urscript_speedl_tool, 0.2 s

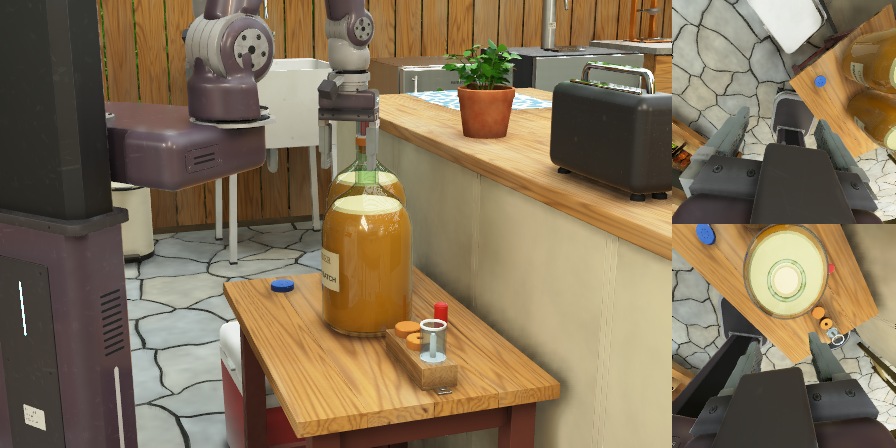R 18 293 1487, -2 100 0, 97 1 -22, 68. L -254 227 1841, 0 100 0, 85 0 -53, 94. Base. Camera 615, 0 26 97, 100 1 0

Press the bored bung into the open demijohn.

speedl(in_tool([-0.093, 0.129, 0.185, 0.01, 0.00, -0.42]), a=5) # right
rq_move(71) # right
speedl(in_tool([0.000, 0.000, 0.000, 0.00, 0.00, 0.00]), a=5) # left
rq_move(0) # left
set_base([0.000, 0.000, 0.00])
